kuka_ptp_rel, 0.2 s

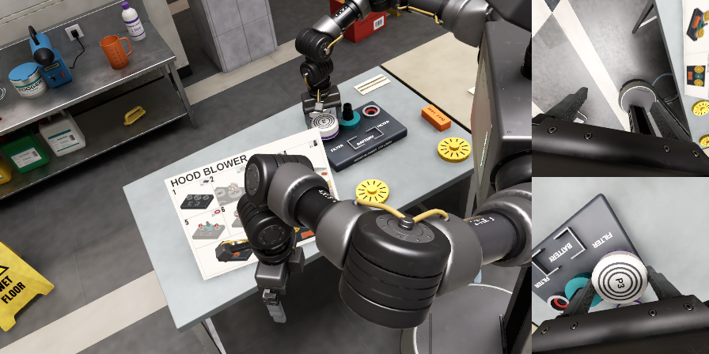R joints 95 42 -112 95 -71 2 31, 534 -343 93, 0 0 -100, 94 35 0, 85. L joints -42 137 48 110 -73 29 148, 480 365 319, 0 0 -100, 0 -100 0, 110. Torso joints 813. Base. Camera 265 792 1100, 29 -64 -71, -96 -22 -19

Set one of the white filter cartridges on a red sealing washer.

R: PTP_REL {A1 0.88, A2 -0.30, A3 -1.24, A4 0.33, A5 0.68, A6 0.46, A7 22.97}
R: GRIP(74.6)
L: PTP_REL {A1 0.19, A2 0.04, A3 -0.03, A4 -0.16, A5 -0.13, A6 0.23, A7 -0.19}
SET_torso({t1 -1.8})
